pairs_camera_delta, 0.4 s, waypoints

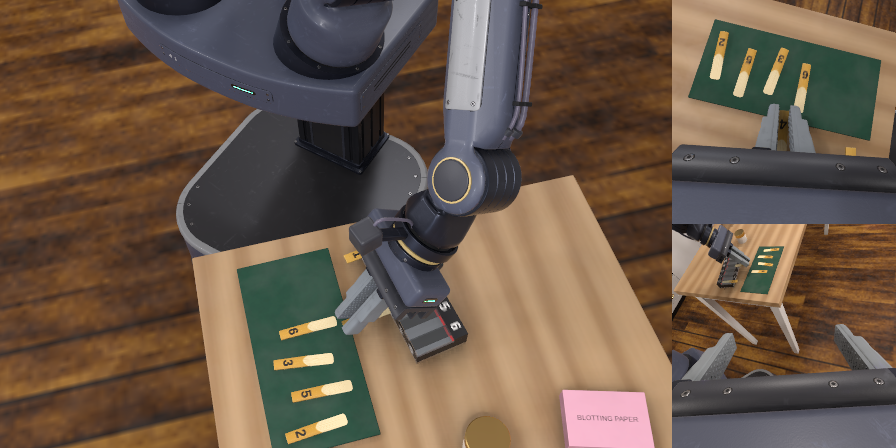R -373 -252 798, 51 84 17, -83 53 -14, 110. L 17 103 824, -51 65 56, -39 -76 53, 11. Camera 781, -5 -55 -83

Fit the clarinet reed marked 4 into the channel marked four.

R: position x=+0 y=+0 z=+0 rotation rx=-0.1 ry=+0.0 rz=+0.0 | L: position x=+9 y=-3 z=+3 rotation rx=+0.0 ry=+0.1 rz=+0.0 grip=-3
